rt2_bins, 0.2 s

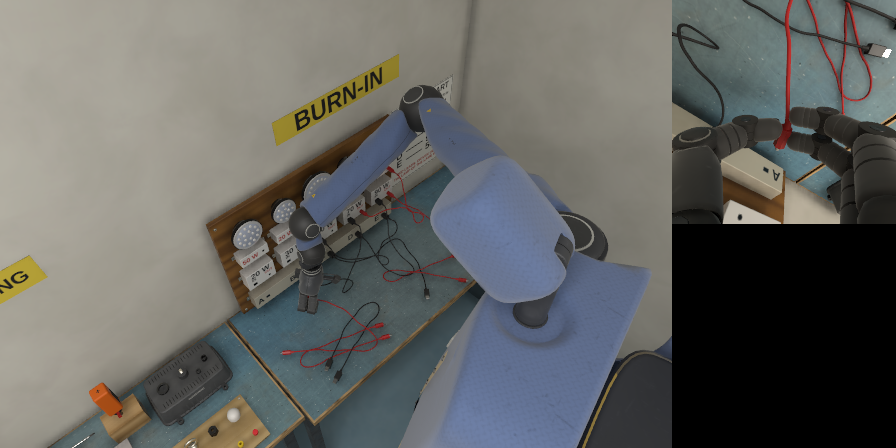R 690 -180 135, 13 2 -99, -42 90 -4, 5, tips 0 -13 158, 15 14 159, -15 14 160. Base. Camera 8 395 1424, 47 -50 -73, -78 -61 -8

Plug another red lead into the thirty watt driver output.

0 127 105 139 127 128 103 255 128 128 128 128 128 128 128 128 128 128 128 128
